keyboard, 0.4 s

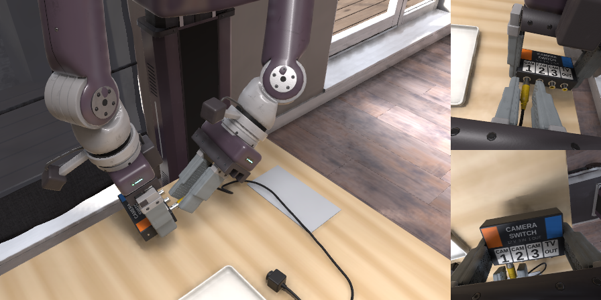R -116 480 451, 22 96 15, -53 -1 85, 90. L -63 462 450, -64 65 -40, -53 0 85, 21. Camera 540, 0 64 77, 100 1 0

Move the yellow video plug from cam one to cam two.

R> x10 L> x21
